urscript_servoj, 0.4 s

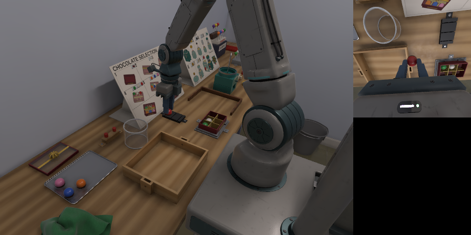R joints 18 24 -1 124 1 32 -21, 441 -136 155, 0 0 -100, 0 -100 0, 25. Torso joints 593. Base. Camera 50 521 636, 39 -73 -56, -86 -50 6
servoj([0.3218, 0.4157, -0.0259, 2.1703, 0.0215, 0.5573, -0.3663])
rq_move(196)
set_torso([0.593])
set_base([0.000, 0.000, 0.0000])

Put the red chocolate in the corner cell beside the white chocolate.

servoj([0.5607, 0.4333, -0.0398, 2.1562, 0.0261, 0.5545, -0.6208])
rq_move(201)
set_base([0.000, 0.000, -0.0002])
